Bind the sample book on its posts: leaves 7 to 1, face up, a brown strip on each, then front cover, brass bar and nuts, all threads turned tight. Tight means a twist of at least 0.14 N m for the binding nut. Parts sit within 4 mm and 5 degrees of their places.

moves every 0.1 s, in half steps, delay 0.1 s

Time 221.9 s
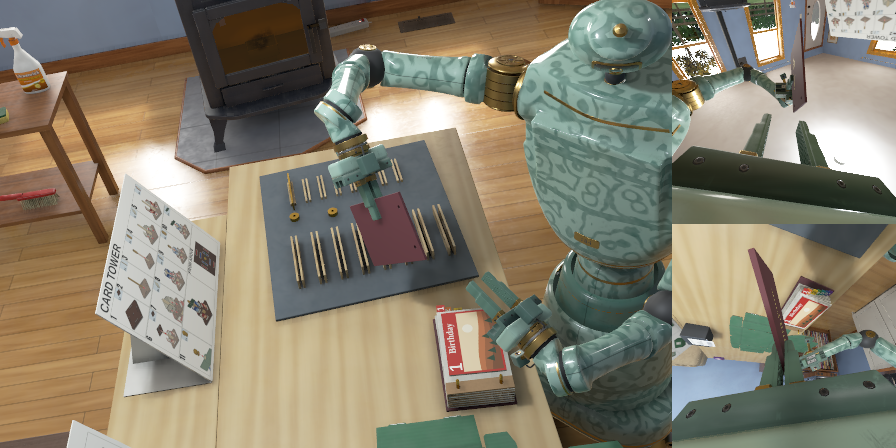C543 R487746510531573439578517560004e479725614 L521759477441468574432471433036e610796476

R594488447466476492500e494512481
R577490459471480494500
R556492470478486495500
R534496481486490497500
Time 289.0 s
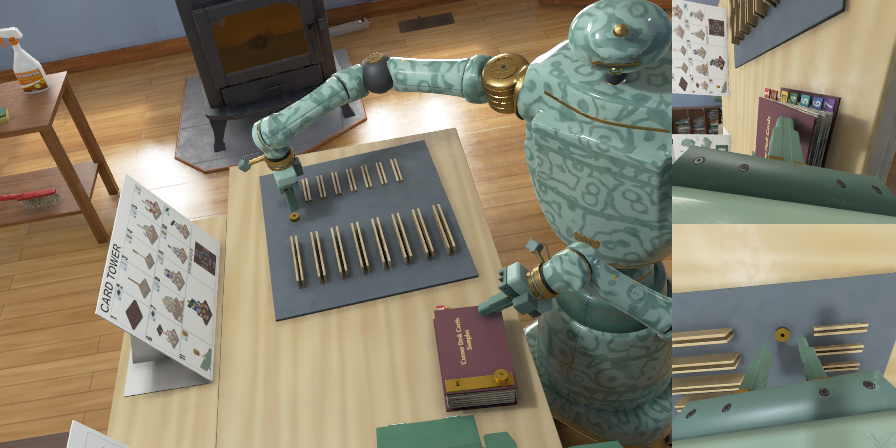C543 R422801591501600500471500596038e484738627 L524799492421561513560580490000e630796464

R498550499
R500534500
R500522500
hold
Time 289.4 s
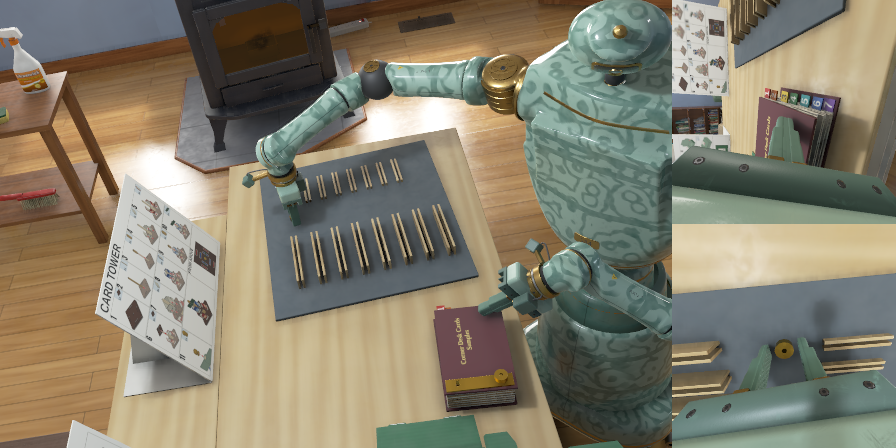C543 R422811590500600501471500596038e483741625 L524799492421561513560580490000e629796464

hold
hold
R500504500500500500462
hold
hold
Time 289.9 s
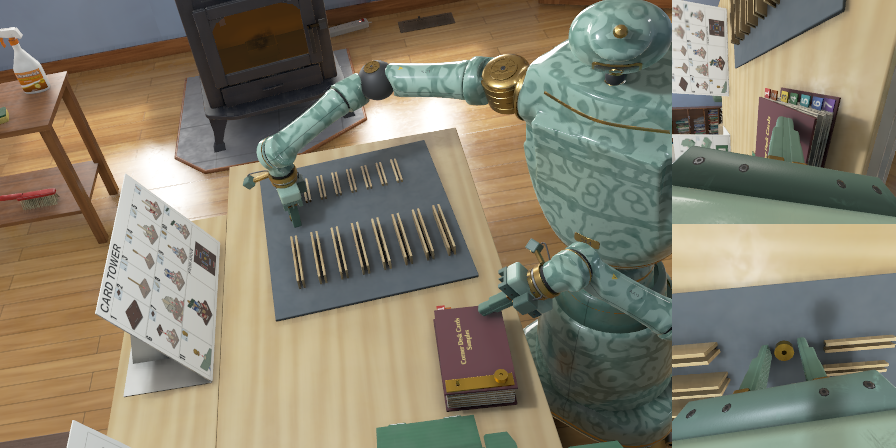C543 R422812590500600500471500596029e483741625 L524799492421561513560580490000e629796464

hold
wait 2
R500492500
R500476500
R500450500
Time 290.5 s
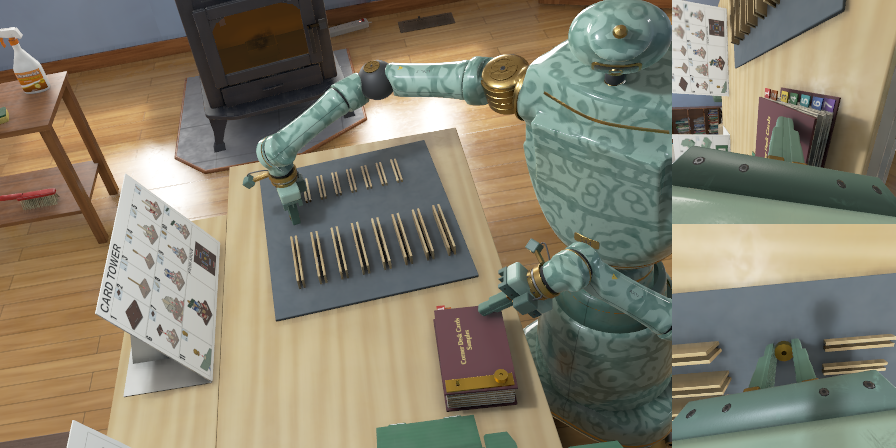C543 R422810590500600500471500596022e483740625 L524799492421561513560580490000e629796464

R504428497
R513416484
R525420468
R542436448
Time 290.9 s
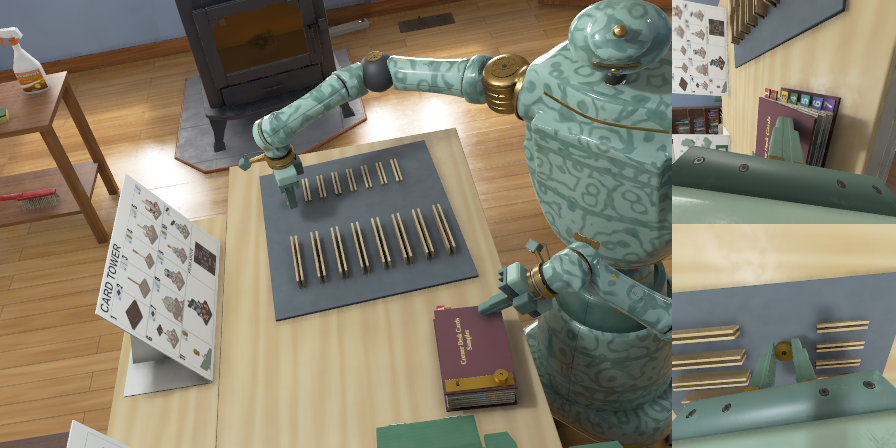C543 R424792586500600500471500596022e484736628 L524799492421561513560580490000e629796464

R558456431
R567474417
R574488412
R576492408
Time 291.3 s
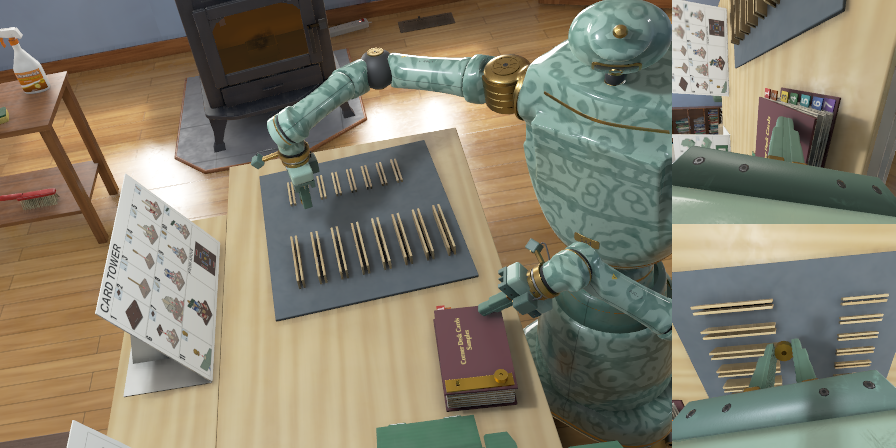C543 R437785572499600501471499596022e484735628 L524799492421561513560580490000e629796464

R577492407498500499500e485494468
R577492407e482492460
R576492408e482494452
R576494408
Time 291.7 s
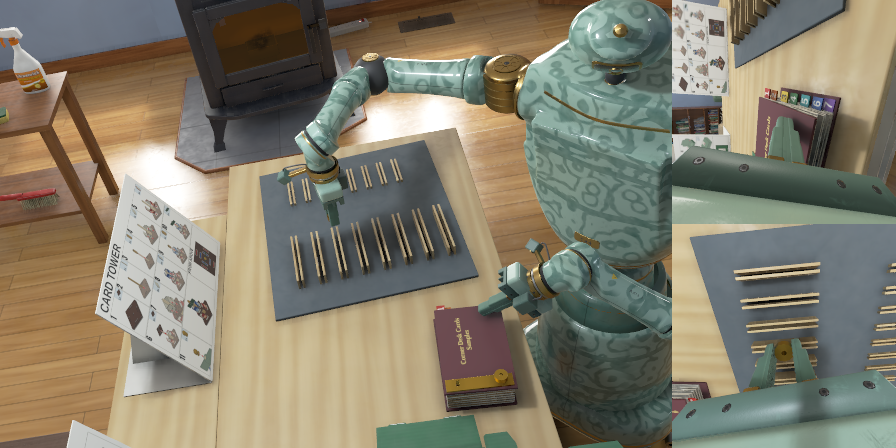C543 R453783552499600501471499596022e481734621 L524799492421561513560580490000e630796464

R575492410
R578490409
R576490408498500499500
R575492410
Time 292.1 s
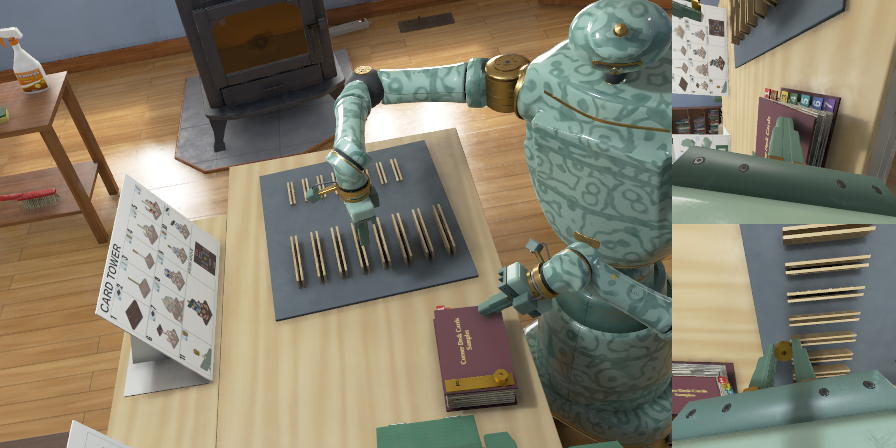C543 R472780530500600501471499596022e476733602 L524799492421561513560580490000e630796464

R576492408
R576490408
R575490410498496499500
R570494412498486499500
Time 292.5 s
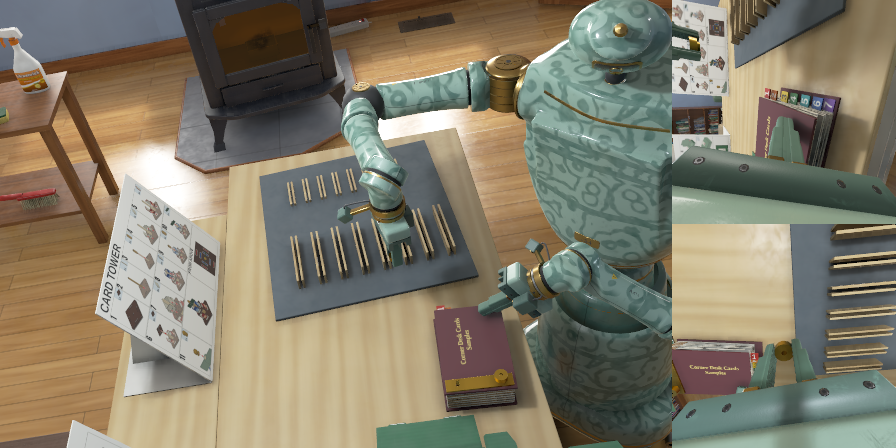C543 R489778510500600501469499595022e476730581 L524799492421561513560580490000e630796464

R561496415498474499500
R547504416500460500500
R533512418500448500500
R520518421498442499500
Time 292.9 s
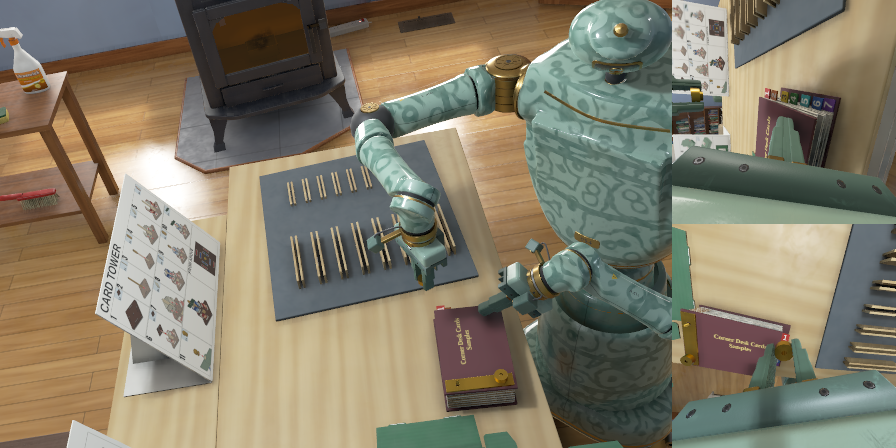C543 R499777494500600501448499586022e480730565 L524799492421561513560580490000e630796464

R510522424498440499500
R505526424498440499500
R505528424499438502500
R508530423499438502500
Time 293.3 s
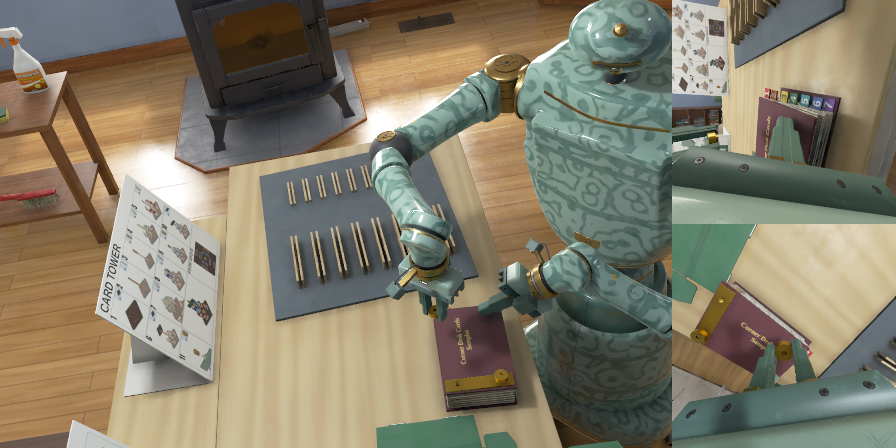C543 R502782476501600501416500554022e488737549 L524799492421561513560580490000e630796464

R510532424497438501500
R514536433498438499500
R516536443500438500500
R516532456499442502500
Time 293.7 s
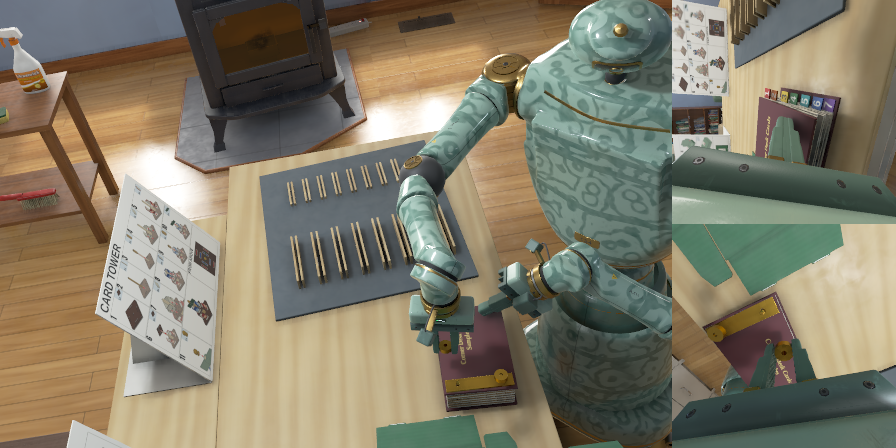C543 R506788460501600501401501510022e502743533 L524799492421561513560580490000e630796464

R515528471499448502500
R508520484498458499500
R505512496498472499500
R500506500500488500500
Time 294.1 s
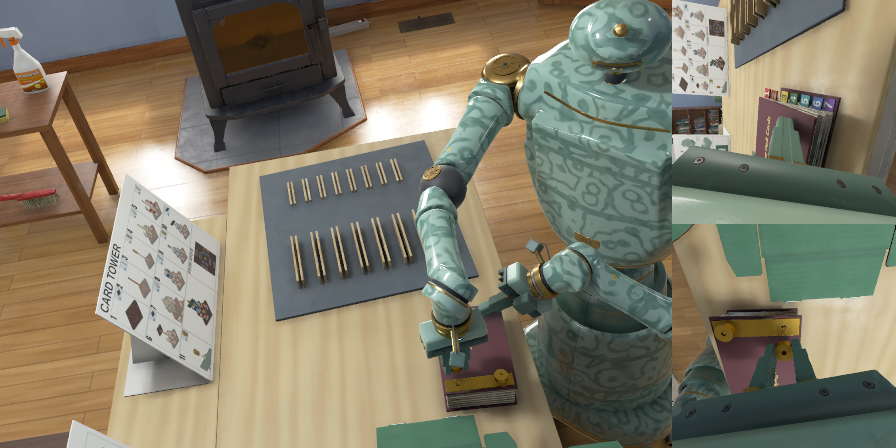C543 R509793454500600501403501475022e512745527 L524799492421560513560580490000e630796464

hold
R500502500500500500500
hold
hold
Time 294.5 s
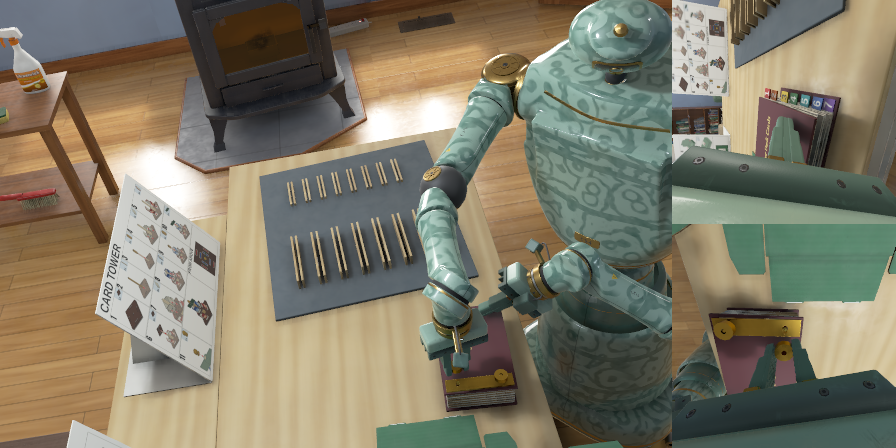C543 R509793454500600501404500472022e512745526 L524799492421561513560580490000e630796464

R500502496
R499502488
R502500479
R501502476
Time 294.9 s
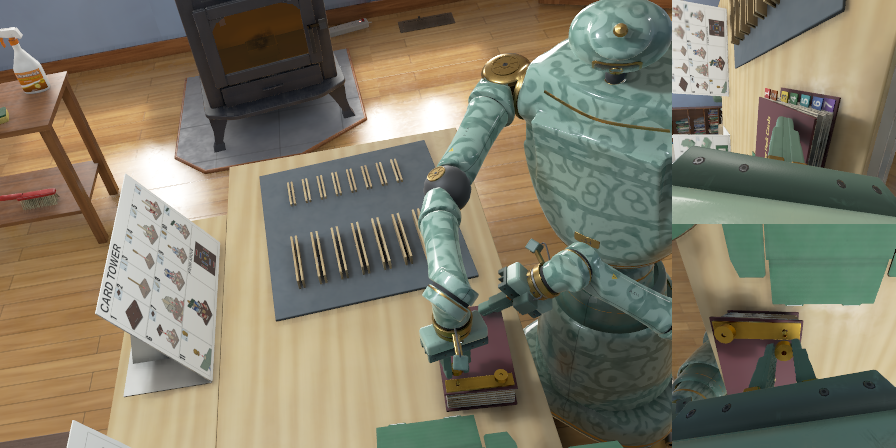C543 R509794453501600501404501472022e514744525 L524799492421561513560580490000e630796464

R502502483
R500502491
R499506497
R500510500
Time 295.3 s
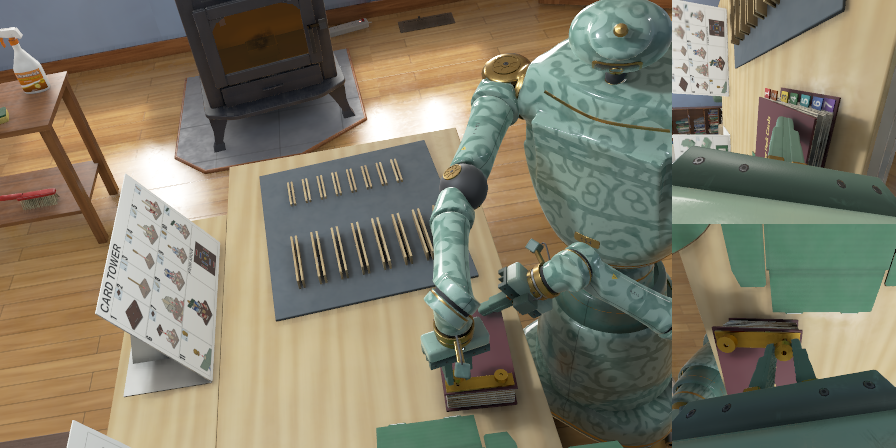C543 R509794449500600501404501472022e521741521 L524799492421561513560580490000e630796464

R500514500
R500512500
R500510500
hold
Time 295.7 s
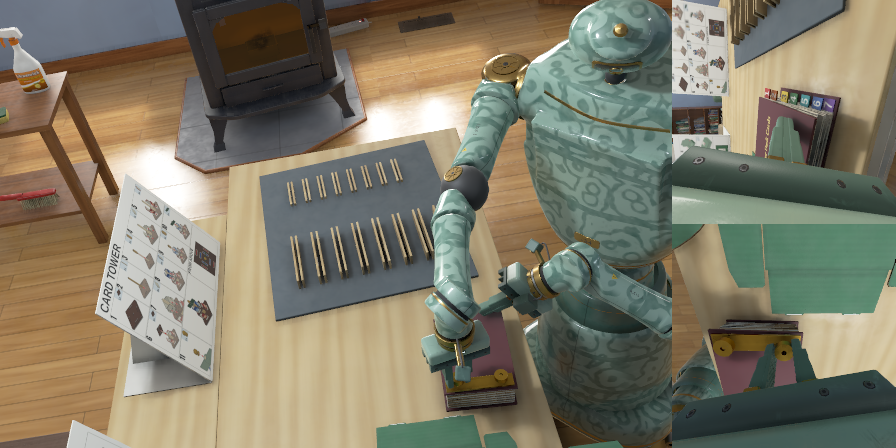C543 R509796449500600500404500472022e522742521 L524799492421561513560580490000e630796464

hold
hold
R502504501
R502508501500508500500
R500508500500546500500
